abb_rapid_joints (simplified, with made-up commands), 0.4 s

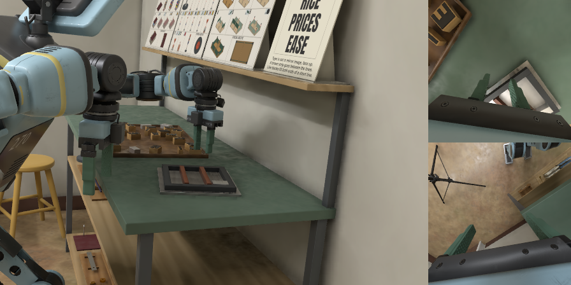R joints 142 71 -92 131 -75 98 -119, 380 -305 118, 0 0 -100, 0 100 0, 110. L joints 117 44 -74 97 87 -102 -81, 550 244 70, 1 0 -100, 74 -68 1, 42. Torso joints 319. Base. Camera 626 -1198 410, -3 98 -22, 100 5 8
T_ROB_R: MoveAbsJ [141.6,70.9,-91.7,131.1,-74.7,97.9,-118.8], v10, fine, tool0;
T_ROB_R: g_MoveTo 110.0;
T_ROB_L: MoveAbsJ [117.2,43.8,-74.2,96.6,86.6,-101.9,-80.7], v10, fine, tool0;
T_ROB_L: g_MoveTo 41.9;
Set_torso [319.3];
Set_base [0.0,0.0,0.0];

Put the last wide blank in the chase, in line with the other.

T_ROB_R: MoveAbsJ [141.2,70.9,-92.1,131.2,-75.2,97.6,-118.9], v10, fine, tool0;
T_ROB_L: MoveAbsJ [114.2,61.6,-71.6,102.9,88.0,-101.5,-70.2], v400, fine, tool0;
Set_torso [322.4];
Set_base [0.1,-0.1,0.0];
